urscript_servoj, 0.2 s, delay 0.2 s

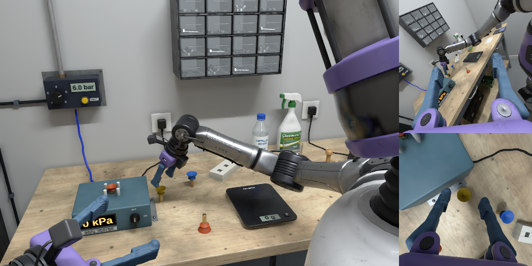R joints 58 37 -38 76 -134 85 20, 677 -354 99, 47 0 -88, 0 -100 0, 59. L joints 35 33 -14 121 -65 69 -51, 385 87 306, -8 -99 -7, -96 10 -28, 100. Torso joints 273. Camera 74 360 608, 50 -78 -36, -84 -54 -2
servoj([1.0186, 0.6378, -0.6669, 1.3229, -2.3416, 1.4796, 0.3476]) # right
rq_move(103) # right
servoj([0.6117, 0.5693, -0.2488, 2.1166, -1.1321, 1.1997, -0.8837]) # left
rq_move(0) # left
set_torso([0.273])

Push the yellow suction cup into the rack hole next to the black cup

servoj([0.9953, 0.6190, -0.6819, 1.2751, -2.3589, 1.4177, 0.3357]) # right
rq_move(124) # right
